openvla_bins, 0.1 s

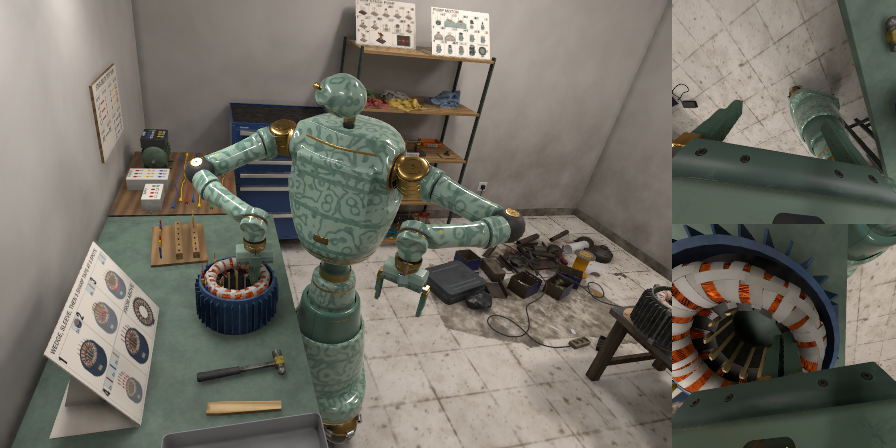R -261 176 1362, -10 87 48, 97 -3 26, 3. L 168 213 1156, -11 86 50, -86 -33 38, 110. Base. Camera 1772, 11 -86 -49

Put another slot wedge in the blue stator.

128 128 128 128 127 128 42 128 128 128 128 128 128 255 128 128 128
